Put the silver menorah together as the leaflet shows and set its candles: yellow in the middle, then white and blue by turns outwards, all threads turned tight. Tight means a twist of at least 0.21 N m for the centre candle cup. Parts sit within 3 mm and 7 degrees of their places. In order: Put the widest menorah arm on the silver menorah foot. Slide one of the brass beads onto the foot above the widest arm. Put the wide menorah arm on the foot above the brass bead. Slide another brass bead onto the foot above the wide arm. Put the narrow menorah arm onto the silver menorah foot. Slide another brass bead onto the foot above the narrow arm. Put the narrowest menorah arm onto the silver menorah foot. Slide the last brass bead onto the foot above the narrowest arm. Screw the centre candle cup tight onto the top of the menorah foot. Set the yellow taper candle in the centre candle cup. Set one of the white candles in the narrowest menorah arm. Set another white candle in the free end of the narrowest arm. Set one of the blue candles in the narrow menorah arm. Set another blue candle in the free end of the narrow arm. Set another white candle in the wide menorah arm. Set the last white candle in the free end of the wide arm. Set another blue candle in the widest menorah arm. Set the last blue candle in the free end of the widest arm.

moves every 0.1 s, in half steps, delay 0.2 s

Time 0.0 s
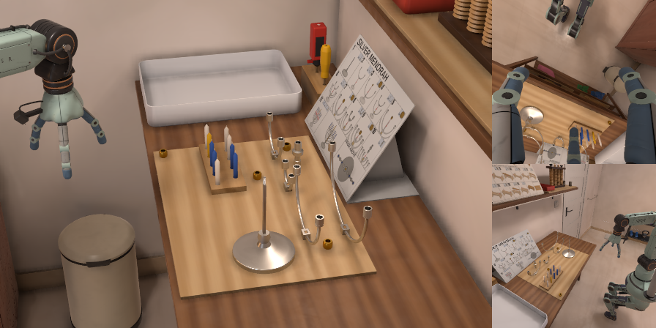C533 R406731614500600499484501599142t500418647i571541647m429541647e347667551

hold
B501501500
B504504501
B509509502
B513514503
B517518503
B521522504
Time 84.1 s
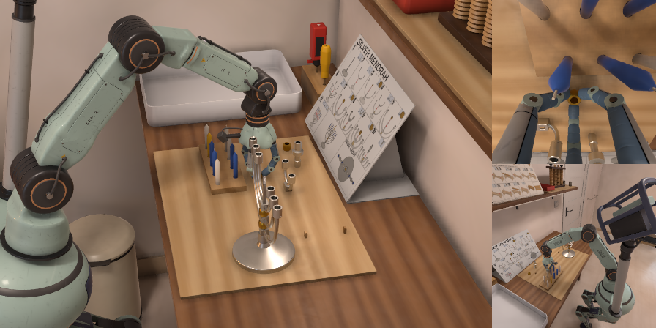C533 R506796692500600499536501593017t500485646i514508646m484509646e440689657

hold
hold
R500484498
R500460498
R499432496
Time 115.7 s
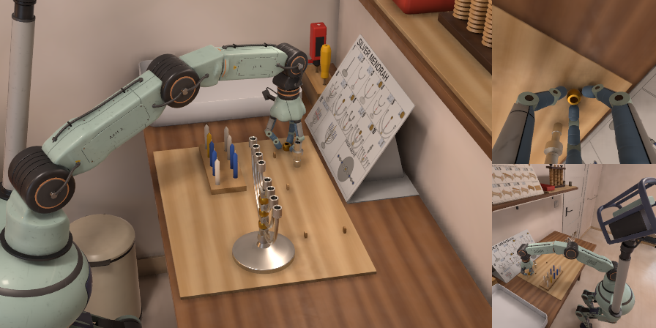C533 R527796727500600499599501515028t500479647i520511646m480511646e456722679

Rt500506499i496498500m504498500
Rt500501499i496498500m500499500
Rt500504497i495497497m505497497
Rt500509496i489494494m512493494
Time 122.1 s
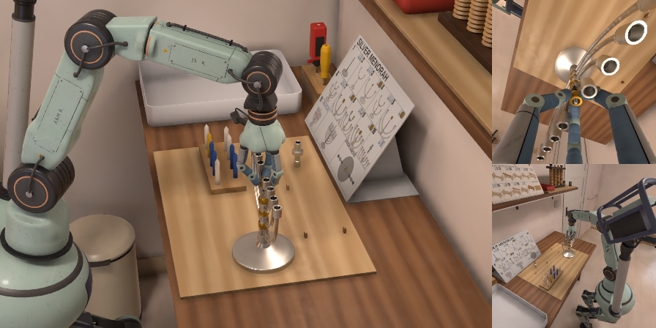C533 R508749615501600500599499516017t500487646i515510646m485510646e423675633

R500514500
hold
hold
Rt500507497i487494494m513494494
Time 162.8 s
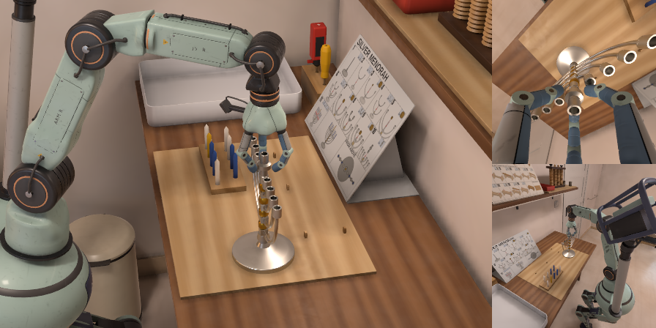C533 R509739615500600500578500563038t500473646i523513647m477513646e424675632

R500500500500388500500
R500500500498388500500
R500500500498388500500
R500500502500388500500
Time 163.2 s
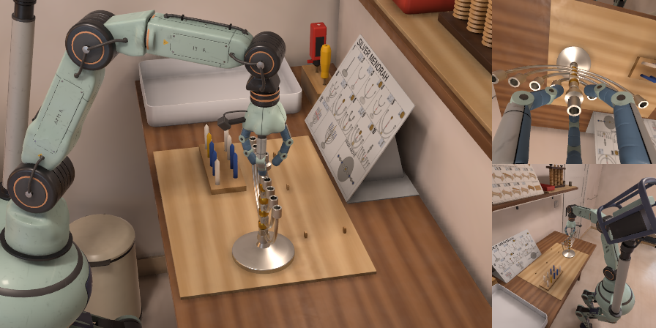C533 R509739615499600500504500600038t500473646i523513647m477513646e424675632

R500500500500388500500t500504500i495497500m503498500
R500500500500390500500
R500500500500396500500t500504501i495497500m503498501
R500500500500436500500t500504500i495497499m503498500
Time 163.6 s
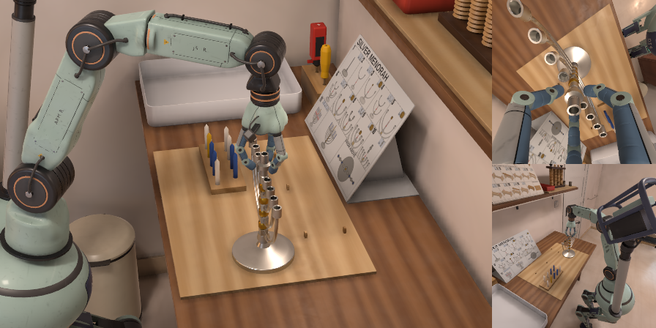C533 R509739615499600500429500570034t500475646i521512647m479513646e424675633

R500500500500476500500t500505500i499499500m504498500
Rt500501500m505497500
Rt500506497i492495496m507496497
R500500500500508500500t500515493i481488489m517490490
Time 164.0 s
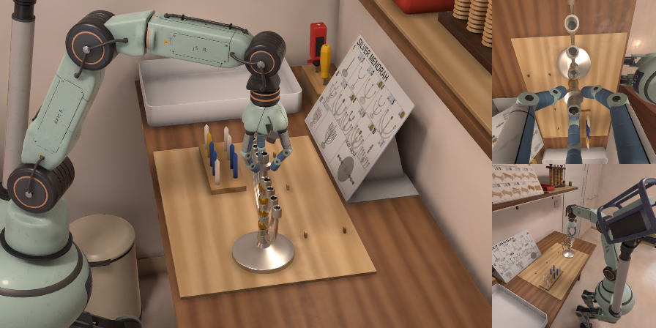C533 R509739615499600500407499537027t500478647i518511647m481511647e424675633

R500500500500546500500t500520490i475485484m523487485
R500498500500588500500i476486485
R500498500500610500500
R500498500500612500500t500521489i473485483m524485484
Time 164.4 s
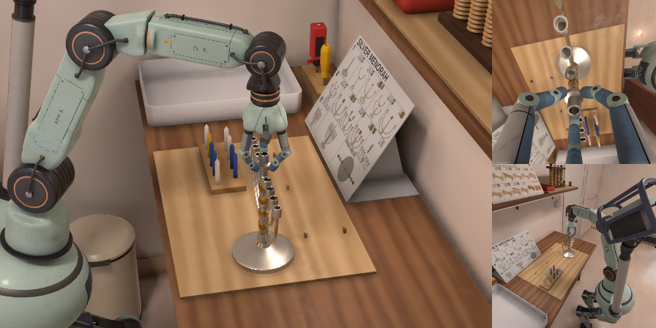C533 R509739615499600500418499558024t500480646i518510646m483510646e424675633

R500498500500614500500t500523488i470484480m527483481
R500498500500612500500t500525486i468482477m529482478
R500498500500612500500
R500498500500612500500i468483477
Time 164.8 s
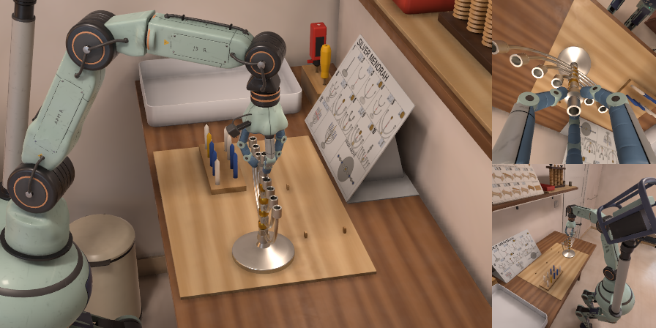C533 R509739615499600500488500599024t500480646i517510646m483510646e424675632

R500498500500612500500
R500498500500614500500
R500498500500612500500
R500498500500610500500
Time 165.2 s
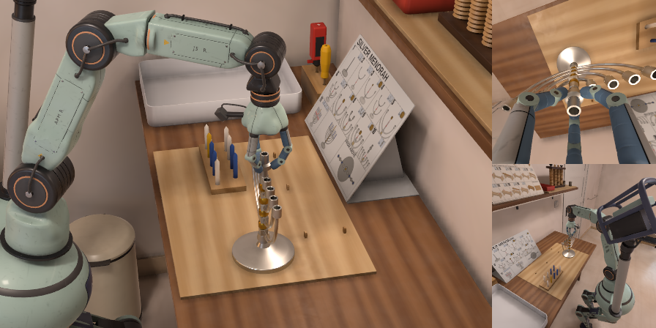C533 R509739615499600500566501575023t500480646i517509646m483510646e424675632

R500498500500614500500
R500498500500614500500
R500498500500614500500
R500498500500612500500
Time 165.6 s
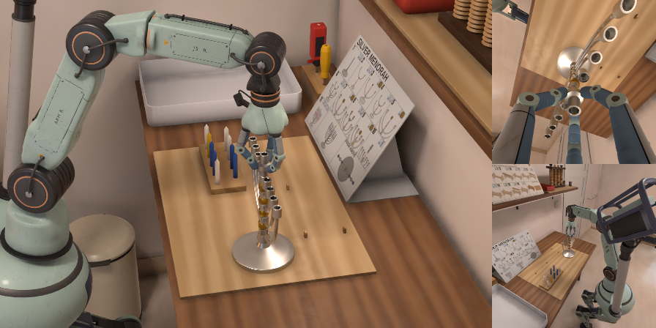C533 R509739615499600500600501502023t500480646i517509646m484511646e424675632

R500498500500610500500
R500498502500614500500
R500498502500612500500
R500498502500614500500i467485477m528480478
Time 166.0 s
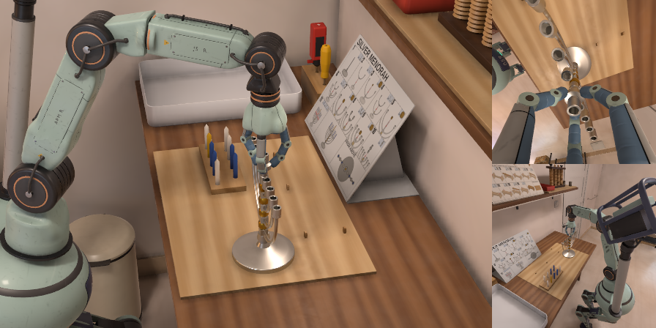C533 R509739615499600500569501427023t500480646i518509646m484511646e424675632

R500498502500612500500
R500498502500614500500
R500498500500614500500
R502498500500608500500i465488477m525477478
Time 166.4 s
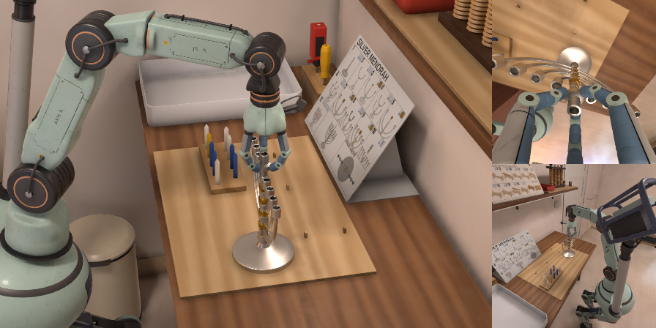C533 R509739615499600500492500400023t500481646i518508646m485512646e424675632

R502498500498582500500i464490477m523475479
R500498500498556500500t501524486i463493477m521471478
R500500500500498500500t501524486i464496478m520468478
Rt501524487i464499479m519466478
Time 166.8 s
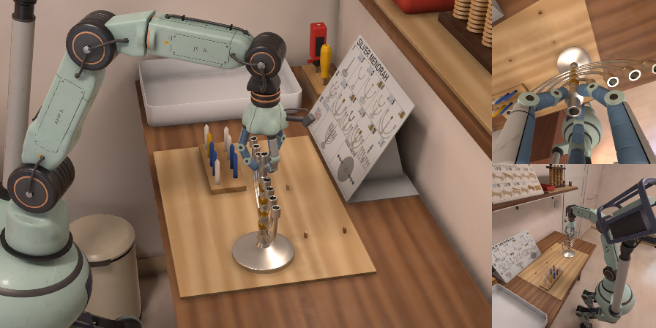C533 R509739615499600500431499428023t500481645i518502645m489518645e424675632

hold
Rt501524487i464499479m520465477
hold
R500500500t501524487i464501479m519463477
Rt501524486i464502479m519463476
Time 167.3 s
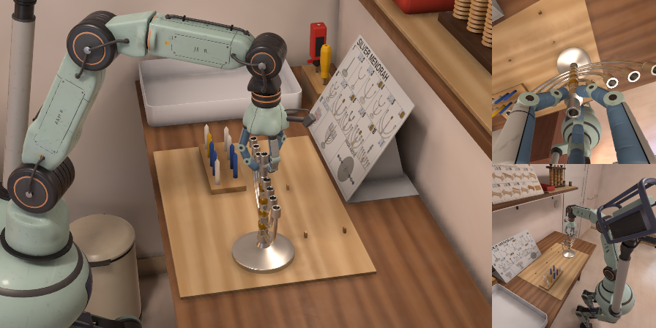C533 R509739615499600500435500424022t500481645i517503645m487517645e424676632

Rt501524486i464502479m519462475
R498500502t501524486i464503479m519461475
Rt501524486
Rt501513494i480498490m514478488
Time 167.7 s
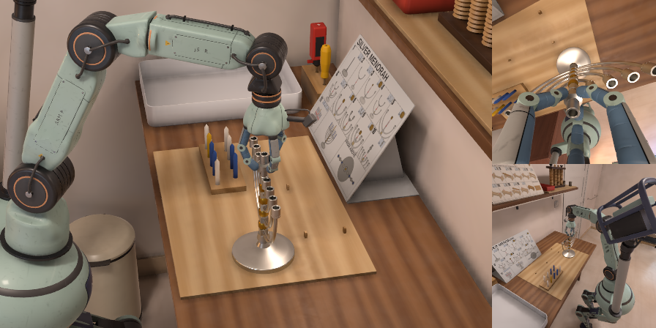C533 R509739615499600500436500424022t500481645i516504645m486516646e425676632

Rt500499500i500499500m501500500
Rt500498500i502501500m499501500
Rt500496500i503503500m496501500
Rt500495500i505506500m494500500
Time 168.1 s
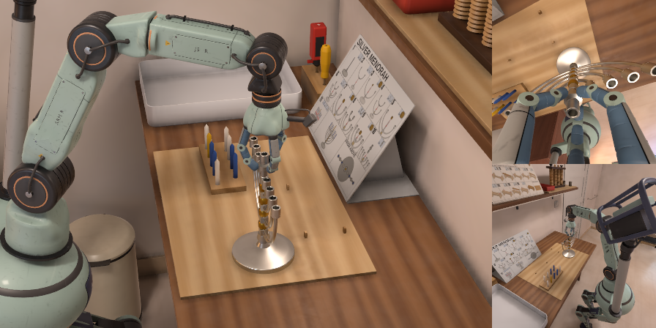C533 R509739615499600500435499424024t500480646i517503645m485517646e425676632

Rt500495500i506508500m493499500
Rt500497501i504507501m495496501
Ri501504501
hold
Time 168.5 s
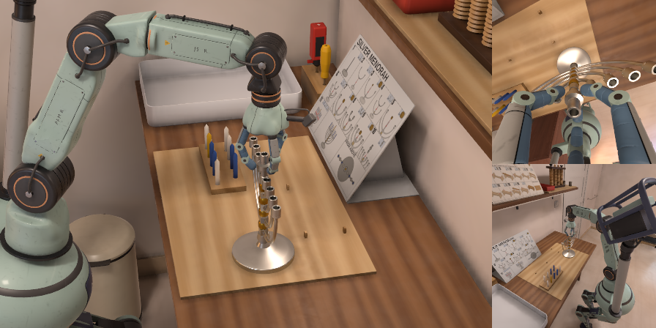C533 R509739615499600500435500424035t500475646i522509646m480518646e424676632

hold
Rm500499500
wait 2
R498476500i500501500
R497448503500498500500t500505500i495498500m504497500
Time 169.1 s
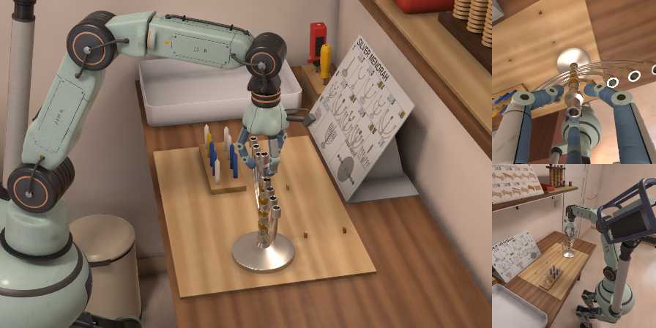C533 R509739615499600500435500424038t500473647i523513647m477514647e424676632

R494422509500496500500
R492412520500494500500t500501500i499499500m501499500
R485420544500492500500t500507497i492495496m509495496
R475440567500492500500t500501500i499500500m501499500
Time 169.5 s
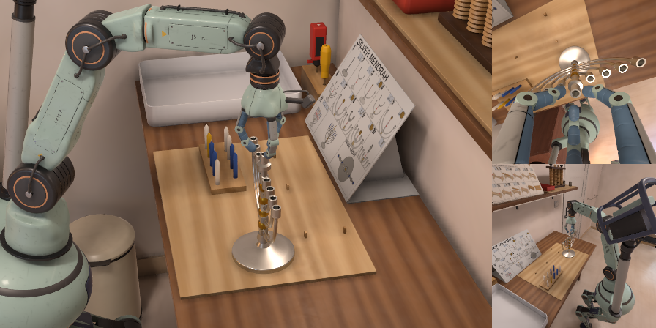C533 R508727616500600500437500423030t500478647i520511647m480512647e424675632

R467470587500492502500t500505498i493496497m507496497
R465498593500492502500t500509497i489494495m511494495
R466518597500492500500t500498501i502501501m498501501
R466532597502492500500
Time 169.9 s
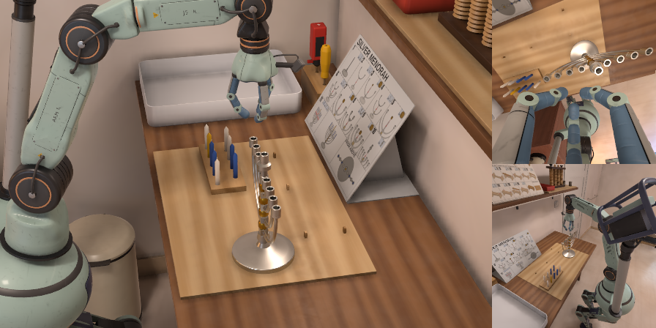C533 R503716632499600499441499419019t500482645i514508644m485508645e420673636

R465540593502492500500
R466546591502492500500
R468550589502494502500
R469554586502494502500
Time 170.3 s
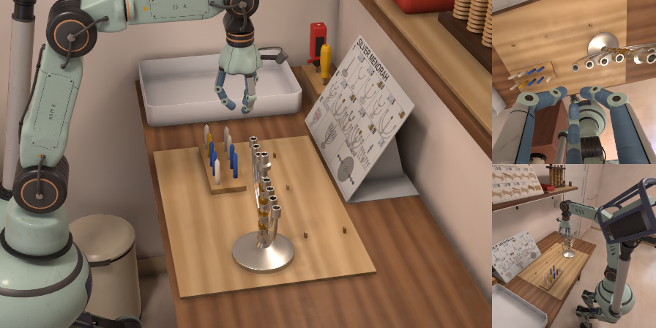C533 R496724652500600499447499416025t500479646i517510646m483510646e411671639

R469554586502492500500
R467556587500492500500
R469556586500492500500
R471558586502492500500
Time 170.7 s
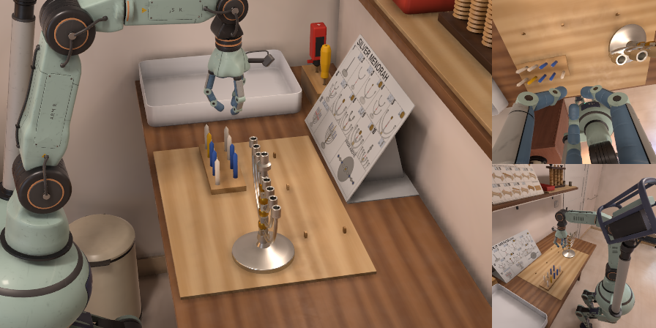C533 R489735671500600499451499413026t500479646i518510646m482510646e408670640

R470560582502492502500
R469560582502492502500
R470562582502492500500
R470566580502492500500
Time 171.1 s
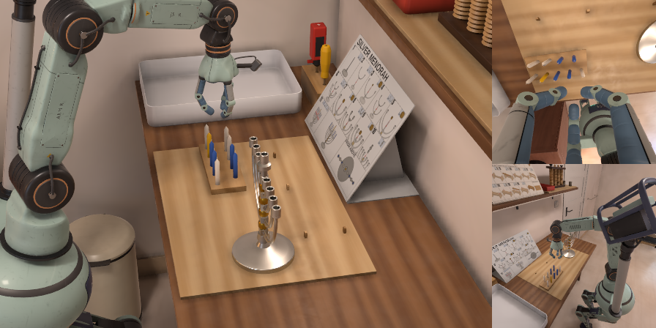C533 R482748690499600499457499410026t500479646i518510646m482510646e411671643

R473568575502492500500
R476572569502492500500
R482572551
R490566529500496502500
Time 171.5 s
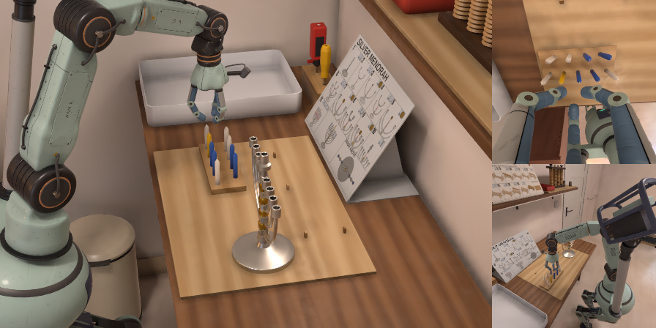C533 R476763707500600499462499407026t500479646i518510646m482510646e415673649

R496562511
R498556502
R500550500
R500540500
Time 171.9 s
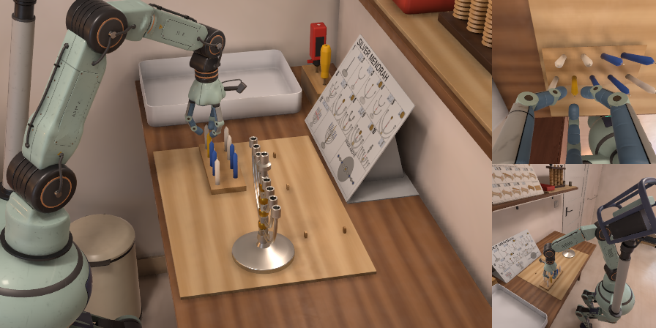C533 R474777712499600499465498406026t500479646i518510646m482510646e420677656

R500522500
R500506498
hold
R500500500
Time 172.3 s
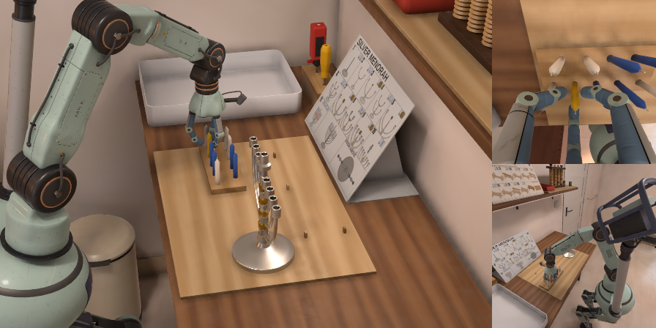C533 R474784712499600499465499406026t500479646i518510646m482510646e423679658

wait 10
R504500499
R506500499t500505500i497498500m504498500
hold
Rt500505500i497498500
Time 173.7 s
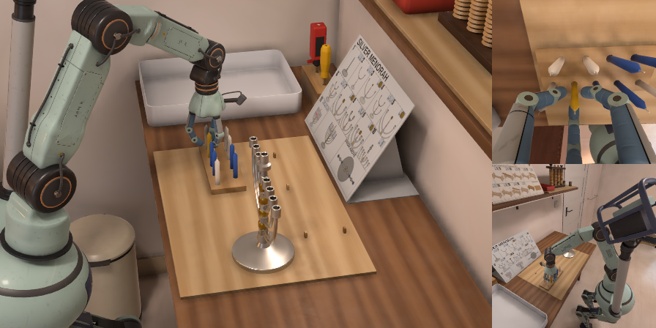C533 R474784712499600499465499406026t500479646i518510646m482510646e423679658

Rt500505500i497498500m504498500
Rt500505500i497498500m504498500
Rt500505500i497498500m504498500
Rt500505500i496498500m504498500
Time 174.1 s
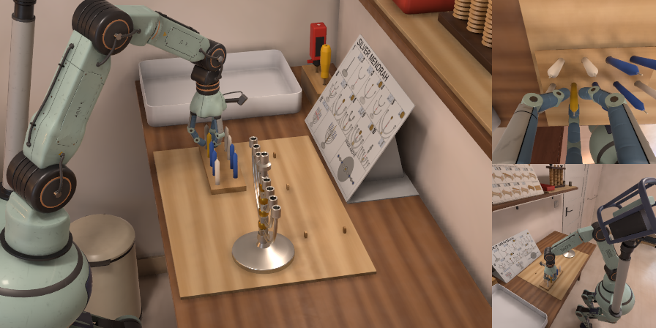C533 R475784712499600499465499406016t500485647i515508646m486508646e423679658

Rt500503500m504498500
Rt500502498i497498498m504498498
Rt500506496i492495495m509495494
Rt500510494i487493492m513492491
